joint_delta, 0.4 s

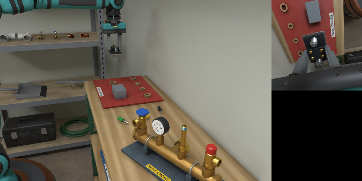R joints -34 5 88 0 86 -69, 599 362 236, 0 0 -100, -98 -21 0, 40. Camera 581 -829 494, 10 92 -39, 99 -11 0

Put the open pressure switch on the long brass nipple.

R617470518498514345489
